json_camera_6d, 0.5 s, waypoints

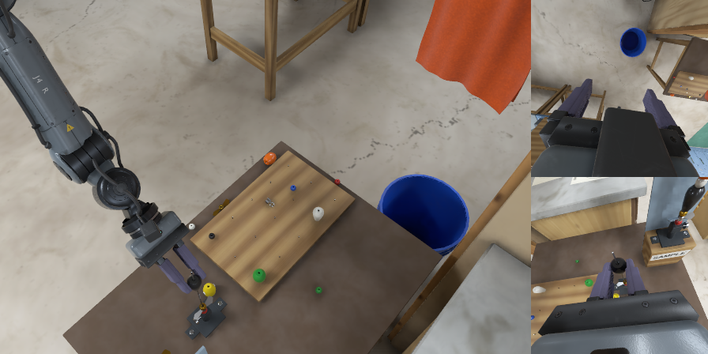R -133 183 871, 57 78 24, -67 62 -41, 25. L 630 -536 889, 0 55 84, -68 61 -40, 94. Base. Camera 1040, 0 -55 -84
{"right": {"position": [-0.133, 0.183, 0.871], "rotation": [0.469, -0.070, -0.880, -0.672, 0.618, -0.407], "gripper": 0.025}, "left": {"position": [0.630, -0.536, 0.889], "rotation": [0.736, 0.567, -0.371, -0.677, 0.615, -0.405], "gripper": 0.094}, "base": [0.000, 0.000, 0.000]}

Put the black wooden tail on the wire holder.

{"right": {"position": [-0.134, 0.228, 0.939], "rotation": [0.469, -0.070, -0.880, -0.674, 0.615, -0.408], "gripper": 0.019}, "left": {"position": [0.630, -0.536, 0.889], "rotation": [0.736, 0.567, -0.371, -0.677, 0.615, -0.405], "gripper": 0.094}, "base": [0.000, 0.000, 0.000]}
